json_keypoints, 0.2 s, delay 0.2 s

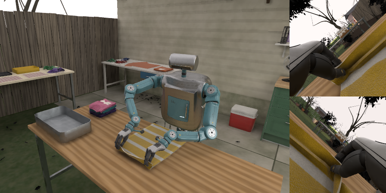R 705 -100 834, 54 5 -84, 84 8 54, 0, tips 15 38 124, 20 54 124, 4 51 126. L 700 135 834, 54 -4 -84, -84 7 -54, 0, tips 15 -37 125, 21 -52 126, 4 -51 126. Base. Camera 1403 690 1576, -72 -60 -34, -64 76 2
{"right": {"points": [639.9, -105.7, 935.0, 696.4, -100.3, 828.7, 713.1, -98.7, 839.6], "thumb": [15.3, 38.4, 123.7], "index": [20.5, 54.4, 124.2], "middle": [4.4, 51.2, 125.8]}, "left": {"points": [635.2, 139.4, 935.2, 691.9, 135.4, 829.0, 708.6, 134.1, 839.9], "thumb": [15.0, -36.7, 125.2], "index": [21.3, -52.3, 126.2], "middle": [4.0, -50.9, 125.6]}, "base": [0.0, 0.0, 0.000]}

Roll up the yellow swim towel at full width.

{"right": {"points": [660.6, -98.2, 934.7, 716.2, -93.2, 828.0, 733.0, -91.6, 838.7], "thumb": [16.2, 50.9, 119.1], "index": [20.1, 48.4, 122.0], "middle": [4.7, 45.2, 122.9]}, "left": {"points": [653.6, 146.3, 935.1, 708.7, 142.2, 828.1, 725.6, 140.9, 838.8], "thumb": [17.1, -54.3, 118.9], "index": [19.6, -39.7, 121.1], "middle": [4.9, -45.8, 123.0]}, "base": [-0.1, 0.0, 0.000]}
